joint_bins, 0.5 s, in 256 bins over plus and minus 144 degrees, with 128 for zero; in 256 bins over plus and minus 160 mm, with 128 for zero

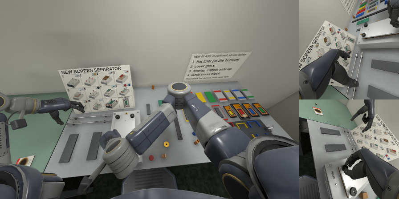R joints -15 74 -92 116 37 -93 85, 232 148 133, 1 0 -100, 74 68 0, 11, tips 15 35 125, 24 59 126, 6 62 127, -10 40 66, -22 39 60. L joints 84 54 -56 101 84 -99 -44, 393 360 173, 0 0 -100, -65 76 0, 86, tips 15 4 125, 23 -97 126, 7 -97 125, -10 -40 66, -22 -39 60. Torso joints 568. Base. Head -6 52. Camera 108 -6 622, 62 -6 -78, -10 -99 0

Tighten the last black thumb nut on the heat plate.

136 130 126 129 133 144 109 82 129 119 128 128 137 128 128 136 127 128 128 128 128 128 128 128 128 128 128 128 128 128 228 128 128 128 128 128 128 128 128 128 128 128 128 128 128 128 128 128 128 128 128 128
